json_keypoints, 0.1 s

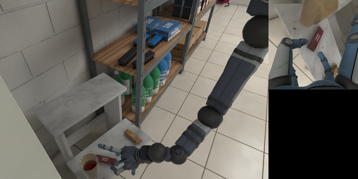R 375 -344 292, 17 -71 -69, -97 -24 1, 50, tips 0 -33 146, 115 0 129, 0 33 147, -113 0 130. Base. Camera 685 -68 1087, -65 -38 -66, -52 86 1
{"arm": {"points": [354.7, -259.2, 374.5, 408.6, -335.7, 291.7, 340.6, -352.2, 292.2], "thumb": [0.0, -33.2, 146.5], "index": [114.7, 0.0, 129.0], "middle": [0.0, 32.8, 147.0], "ring": [-113.4, 0.1, 130.3]}, "base": [0.0, 0.0, 0.000]}

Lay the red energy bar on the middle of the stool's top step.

{"arm": {"points": [346.6, -271.4, 355.5, 406.0, -346.2, 274.7, 338.6, -366.8, 275.0], "thumb": [0.0, -33.6, 146.8], "index": [114.6, 0.0, 129.1], "middle": [0.0, 33.1, 147.0], "ring": [-114.5, 0.0, 129.4]}, "base": [-0.3, -0.1, 0.000]}
